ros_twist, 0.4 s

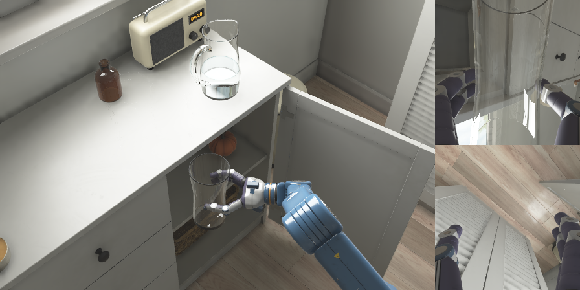R 660 -225 696, 0 0 -100, 0 100 0, 126, tips 0 -75 146, 12 74 147, -12 74 147. L 537 643 699, 17 97 -18, -98 17 0, 82, tips 0 50 145, 12 -48 146, -12 -49 146. Camera -360 626 1879, 67 0 -74, 0 -100 0

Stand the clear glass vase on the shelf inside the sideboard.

right_twist: {linear: {x: 0.001, y: 0.001, z: -0.090}, angular: {x: 0.00, y: 0.00, z: 0.00}}
right_gripper: {position: 0.126}
right_thumb: {thumb_x: 0.000, thumb_y: 0.000, thumb_z: 0.000}
right_index: {index_x: 0.000, index_y: 0.000, index_z: 0.000}
right_middle: {middle_x: 0.000, middle_y: 0.000, middle_z: 0.000}
left_twist: {linear: {x: -0.002, y: -0.001, z: -0.090}, angular: {x: 0.00, y: 0.00, z: 0.00}}
left_gripper: {position: 0.067}
left_thumb: {thumb_x: 0.000, thumb_y: 0.000, thumb_z: 0.000}
left_index: {index_x: 0.000, index_y: 0.000, index_z: 0.000}
left_middle: {middle_x: 0.000, middle_y: 0.000, middle_z: 0.000}
